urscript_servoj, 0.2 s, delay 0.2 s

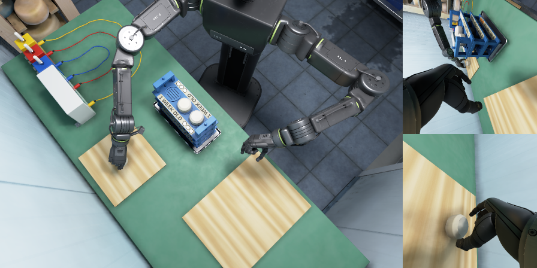R joints 95 22 -120 54 80 -34 9, 741 -200 58, 21 -35 -91, 86 51 0, 40, tips 12 3 104, 13 75 105, 5 37 62, -8 34 55, -18 32 50. L joints 112 77 -105 114 111 -43 -73, 518 259 207, 65 1 -76, 0 100 1, 30, tips 13 -10 104, 13 -68 106, 5 -37 62, -8 -34 56, -18 -32 50. Torso joints 665. Base. Camera 762 177 1123, -25 -11 -96, -45 89 1
servoj([1.6528, 0.3830, -2.0923, 0.9412, 1.3979, -0.5922, 0.1484]) # right
rq_move(130) # right
set_thumb([0.012, 0.003, 0.104]) # right
set_index([0.013, 0.075, 0.105]) # right
set_middle([0.005, 0.037, 0.062]) # right
set_ring([-0.008, 0.034, 0.055]) # right
set_little([-0.018, 0.032, 0.050]) # right
servoj([1.9480, 1.3520, -1.8407, 1.9982, 1.9381, -0.7437, -1.2822]) # left
rq_move(159) # left
set_thumb([0.013, -0.010, 0.104]) # left
set_index([0.013, -0.068, 0.106]) # left
set_middle([0.005, -0.037, 0.062]) # left
set_ring([-0.008, -0.034, 0.056]) # left
set_little([-0.018, -0.032, 0.050]) # left
set_torso([0.665])
set_base([0.000, 0.000, 0.0000])

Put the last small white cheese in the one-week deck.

servoj([1.6061, 0.3709, -2.0950, 0.9156, 1.3586, -0.5521, 0.1779]) # right
rq_move(161) # right
set_thumb([0.012, 0.010, 0.104]) # right
set_index([0.013, 0.066, 0.105]) # right
set_little([-0.017, 0.033, 0.049]) # right
set_index([0.013, -0.069, 0.106]) # left
set_little([-0.018, -0.033, 0.050]) # left
set_base([0.000, 0.000, -0.0001])
